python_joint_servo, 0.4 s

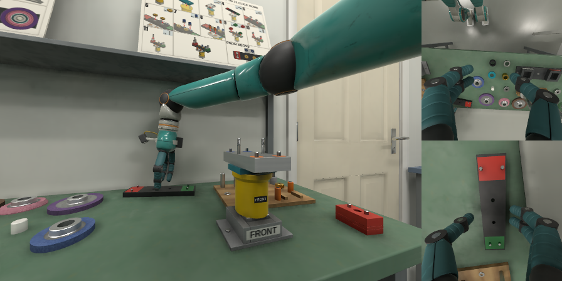R joints 117 33 -86 57 105 -78 62, 628 -20 41, 3 12 -99, 97 -25 0, 63, tips 0 -41 145, 12 39 147, -12 39 147. L joints 144 90 -82 131 129 -95 -19, 320 210 233, 0 -1 -100, 4 100 -1, 64, tips 0 41 145, 12 -40 147, -12 -40 147. Torso joints 408. Base. Head -18 0. Camera 185 -28 160, 95 -31 0, -31 -95 0
right.servo_j([2.038, 0.578, -1.507, 0.993, 1.828, -1.368, 1.083])
right.gripper.move(0.063)
right.move_thumb(0.000, -0.041, 0.145)
right.move_index(0.012, 0.039, 0.147)
right.move_middle(-0.012, 0.039, 0.147)
left.servo_j([2.511, 1.569, -1.428, 2.288, 2.247, -1.666, -0.331])
left.gripper.move(0.064)
left.move_thumb(0.000, 0.041, 0.145)
left.move_index(0.012, -0.040, 0.147)
left.move_middle(-0.012, -0.040, 0.147)
torso.move(0.408)
base.move(0.000, 0.000, 0.000)
head.move(-0.315, 0.001)

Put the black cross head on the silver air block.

right.servo_j([2.027, 0.568, -1.511, 0.980, 1.815, -1.353, 1.086])
right.gripper.move(0.064)
right.move_index(0.012, 0.040, 0.147)
right.move_middle(-0.012, 0.040, 0.147)
left.move_index(0.012, -0.039, 0.147)
left.move_middle(-0.012, -0.039, 0.147)
head.move(-0.313, 0.001)
